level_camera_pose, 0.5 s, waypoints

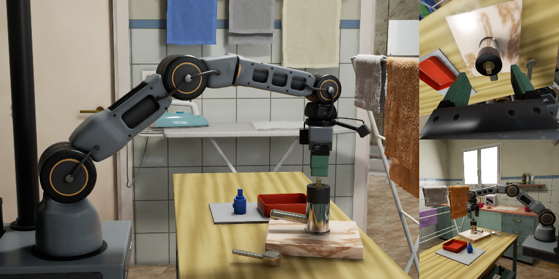R 259 303 1424, -1 100 0, -14 0 -99, 72. Base. Camera 493, 0 16 99, 100 0 0
R565576606499600500486500401072 B500500500

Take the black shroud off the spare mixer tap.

R565591606500600500486500401067
